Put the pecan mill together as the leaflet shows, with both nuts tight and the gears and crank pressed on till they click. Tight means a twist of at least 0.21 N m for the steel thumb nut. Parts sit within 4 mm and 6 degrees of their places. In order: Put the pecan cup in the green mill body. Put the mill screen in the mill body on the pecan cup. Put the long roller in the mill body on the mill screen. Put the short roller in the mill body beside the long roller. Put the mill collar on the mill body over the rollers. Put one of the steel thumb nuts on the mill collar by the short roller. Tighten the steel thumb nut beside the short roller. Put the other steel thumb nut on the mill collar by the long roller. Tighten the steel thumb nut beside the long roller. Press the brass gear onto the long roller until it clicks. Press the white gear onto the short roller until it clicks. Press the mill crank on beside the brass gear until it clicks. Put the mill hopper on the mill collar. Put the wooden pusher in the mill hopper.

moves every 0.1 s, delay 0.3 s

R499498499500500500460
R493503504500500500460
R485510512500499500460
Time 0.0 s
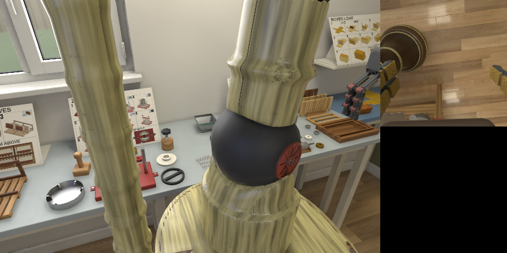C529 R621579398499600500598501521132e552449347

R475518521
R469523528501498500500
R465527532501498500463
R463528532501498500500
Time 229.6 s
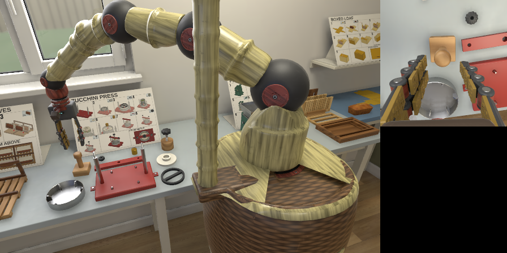C529 R369636463501600500598499518051e454515423

R502500499
R503508499
R505517499500501500500
R505520500
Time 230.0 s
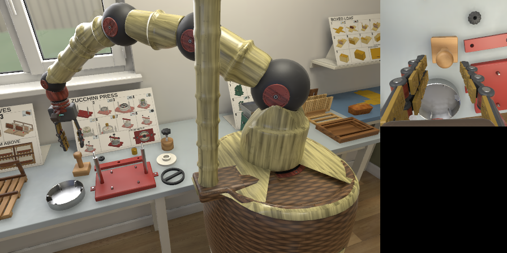C529 R369637463500600500598500518051e454516423

R503518500
R502515499
R502515498
R501508498
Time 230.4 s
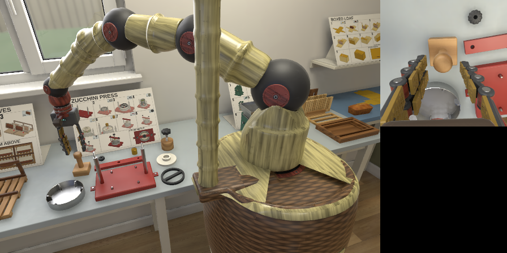C529 R370643463500600500599500517051e453520424

R501501499
hold
R503498499500500500472
R502498499
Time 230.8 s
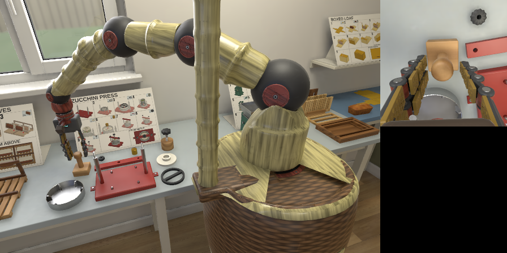C529 R370650463500600500599500517051e452524424

hold
hold
hold
hold
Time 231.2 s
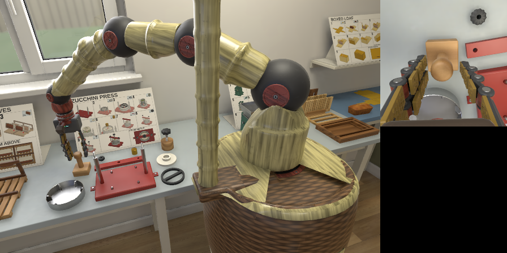C529 R370650463500600500599500517051e452524424

hold
hold
hold
hold
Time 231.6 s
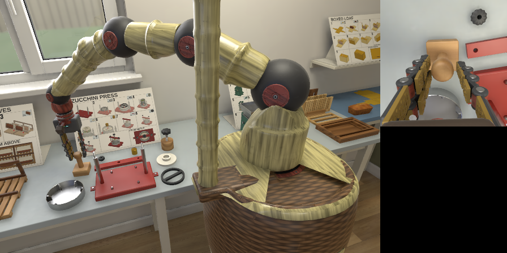C529 R370650463500600500599500517036e452524424

hold
hold
hold
hold
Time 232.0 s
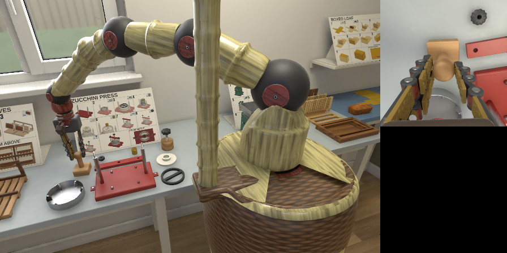C529 R370649463500600500599500517032e452524424

hold
R502497498
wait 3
R501482499
R502466499
R502448500
